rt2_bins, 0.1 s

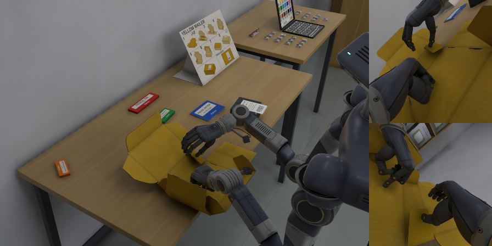R 594 -55 77, 42 46 -78, 20 79 58, 51, tips 16 14 125, 21 80 125, 4 80 125, -12 80 122, -28 83 109. L 498 23 15, 24 -13 -96, -85 45 -27, 0, tips 21 -44 80, 17 -48 124, 6 -44 75, -10 -40 66, -22 -39 59. Base. Camera -26 977 1040, 44 -69 -57, -84 -54 1

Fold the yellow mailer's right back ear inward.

0 131 131 122 128 128 128 121 128 128 128 128 128 128 128 128 128 128 128 128 128 128 128 128 128 128 128 128 128 255 128 128 128 128 128 128 128 128 128 128 128 128 128 128 128 128 128 128
